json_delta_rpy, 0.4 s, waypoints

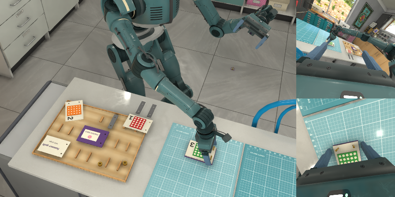R 680 -228 27, 23 16 -96, 51 -86 -2, 91. L 464 168 287, 23 -97 -7, -92 -24 32, 110. Base. Camera 1073 -884 1136, -52 43 -74, 63 78 0

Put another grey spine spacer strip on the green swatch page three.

{"right": {"position": {"x": -4.7, "y": -3.4, "z": 30.1}, "rotation": {"roll": 0.4, "pitch": -0.3, "yaw": 0.0}, "grip": 0.78}, "left": {"position": {"x": -0.1, "y": 0.0, "z": 0.3}}, "base": {"forward": 0.0, "left": 0.2, "turn_left": 0.0}}
